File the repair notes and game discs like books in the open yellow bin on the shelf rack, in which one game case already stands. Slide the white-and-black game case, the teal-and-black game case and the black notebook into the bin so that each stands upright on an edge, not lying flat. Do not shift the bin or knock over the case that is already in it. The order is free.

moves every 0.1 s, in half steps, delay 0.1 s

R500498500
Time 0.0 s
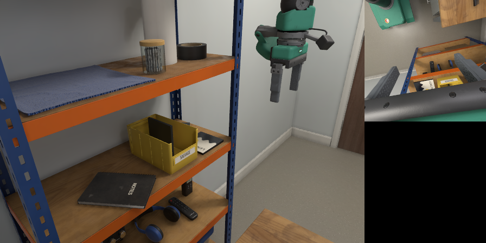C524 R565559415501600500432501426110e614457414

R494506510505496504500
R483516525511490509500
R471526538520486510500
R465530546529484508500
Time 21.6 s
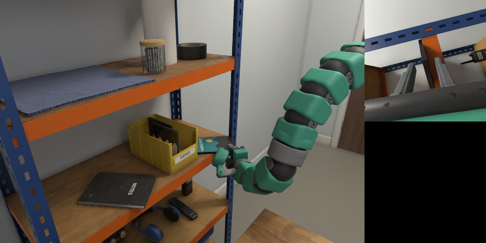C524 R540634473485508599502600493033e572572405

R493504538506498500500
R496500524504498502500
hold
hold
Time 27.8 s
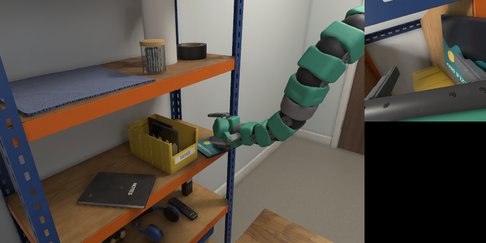C524 R524617484435525572514597480109e582546415

hold
R505486498498502499500
R510472496498502499491
R524476488502502501500
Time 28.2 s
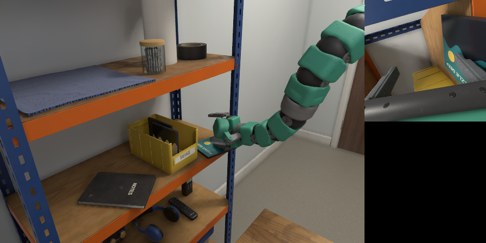C524 R525616484436525573514597479110e583544413

R542498478504502502473
R563512468505502504500
R581518462507504505487
R576522464509504504500e525552435
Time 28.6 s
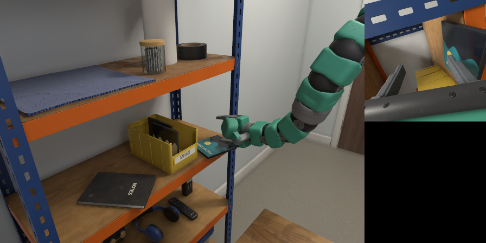C524 R536616479436522573512598482071e590550399

R561530469509504504488e510550454
R540548482507506503500e496558488
R517562490507504503491e484562517
R504564502506502502500e476560538
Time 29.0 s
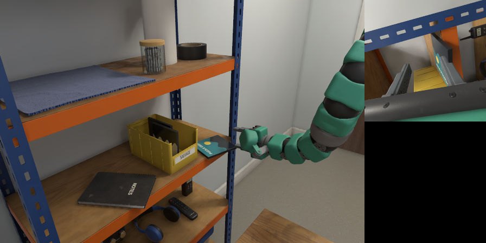C524 R547625473437516576509599487049e590562395

R494550508505502504491
R483532521507500505500
R473516534508498506492
R471506538508500508500
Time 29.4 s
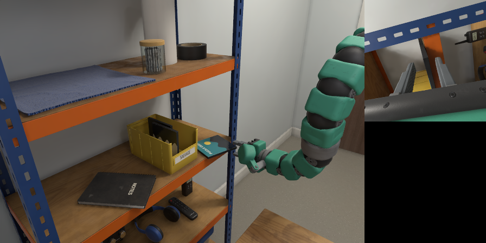C524 R545634476438510577506599492032e585571407

R473502534506500507500
R485498520505498504500
R495498507
hold
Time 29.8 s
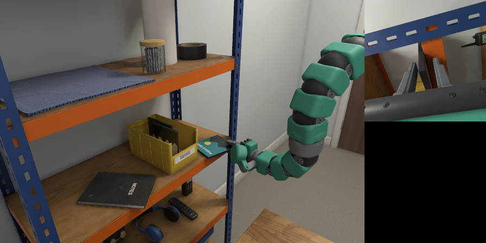C524 R540635482438505578502600496032e583573415

hold
hold
hold
R501498498500500500468
hold
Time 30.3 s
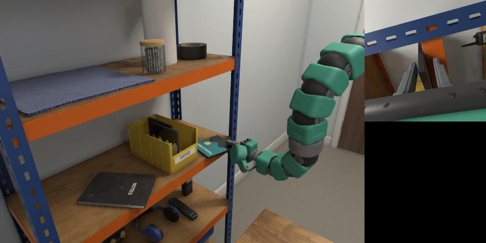C524 R540635482437505578502600496032e583573415

hold
hold
hold
hold
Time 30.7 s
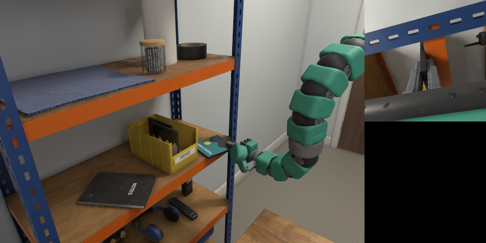C524 R540634482437502578501600498010e583574416

R501488498496500494500
R503462497497500492500
R500438496505498487500
R494430504515498480500
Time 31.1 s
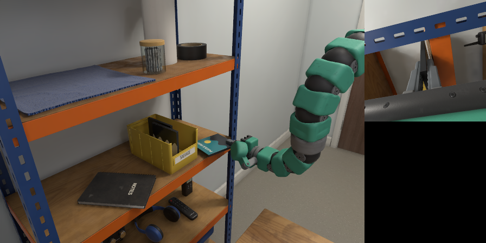C524 R540628482436505577507600499010e584567411

R488428508522498468500
R480414511530496460500
R480410511532494455500e501418487
R478406512535492454500e503416493
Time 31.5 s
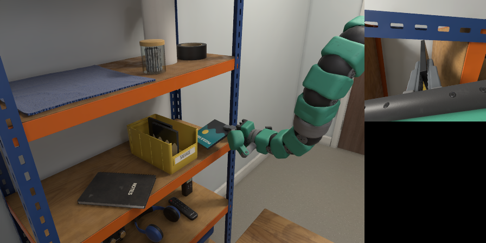C524 R536611484435509576535592519010e585551407

R478406510535492452500e507416494
R478408510535492452500
R478410500536492454500
R477412482538492455500
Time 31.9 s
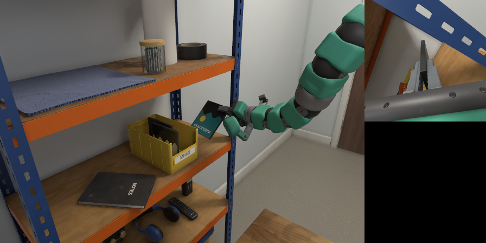C524 R531592486434513574563564544010e588533405

R474414459539492458500
R470422442538492462500
R451432436536490465500
R427446437531490467500
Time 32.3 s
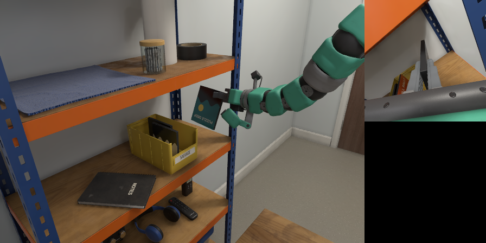C524 R523576475433512574573528562010e591520396

R404458445524488473500
R391468450517484479500
R397480461511484483500
R413490470508484486500
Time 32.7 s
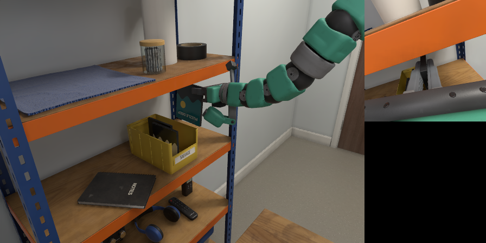C524 R502569464430514570572506570010e583514400

R441496480506488490500
R474498489
hold
hold
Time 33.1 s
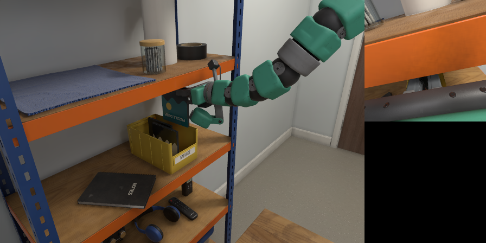C524 R494569461427515567568500573010e581514403

hold
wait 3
R502496501
hold
hold
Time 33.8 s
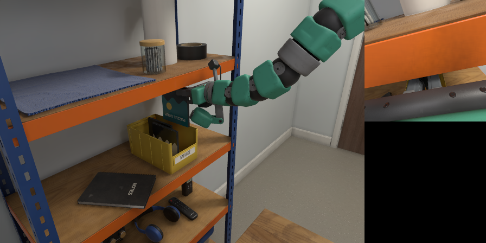C524 R494569462427515567568500573010e581514403

hold
R494516500
R486534498502500501500
R490552498
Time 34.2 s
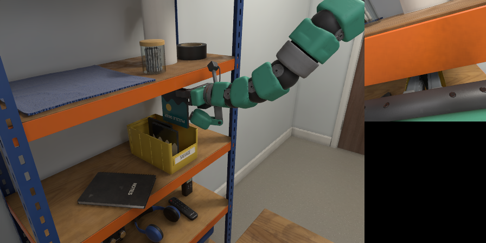C524 R492573462428515568568500573010e579517404

R499564497
R501574498e480558511
R498582499
R501588498
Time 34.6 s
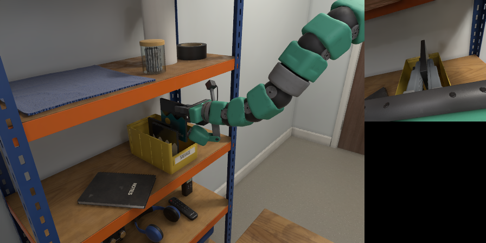C524 R492589462428515568568500573010e574530407

R501578498
R504562500
R502542501
R502520501
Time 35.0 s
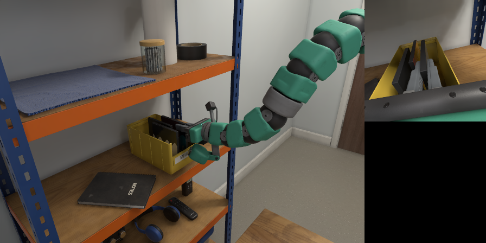C524 R492603462428515568568500573010e572543410

hold
R501500498
hold
R501500498500500500510
R501500498500500500509
hold
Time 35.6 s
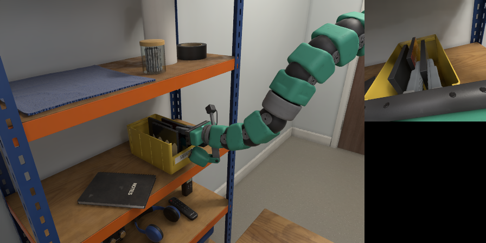C524 R492604462427514567568500573010e572543410

hold
R504494495
R522492479
R540488460
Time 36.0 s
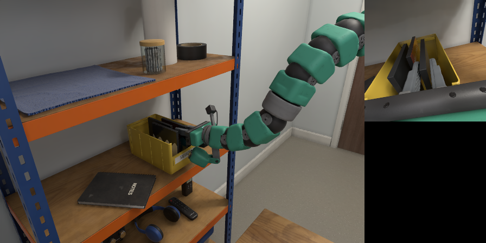C524 R493604461427514567568500573019e573543408

R545486454501500498500
R538488455504500495505
R513490453510496491500
R490496452517494485507
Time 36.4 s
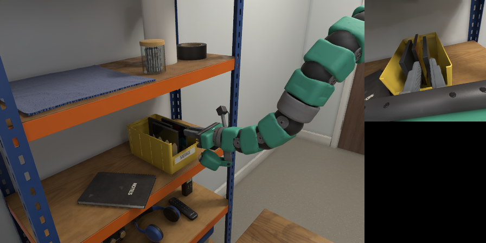C524 R501602451426515566566497575024e579540396

R467498443526490478500
R455496427536484472509
R450494418540482471500
R448496417541480469513
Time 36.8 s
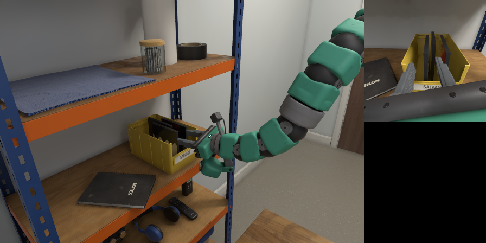C524 R493602437423514562556469576040e576541391

R443500418542480468500
R436500419541480469518
R429506425541480469500
R424508433543478470514
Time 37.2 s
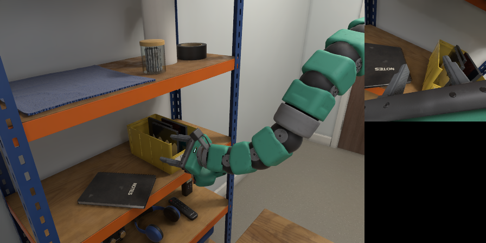C524 R479603420418514556535435567071e570546387

R422512452541476469500
R425512473538474470510
R425514493538472470500
R425514508539470473509
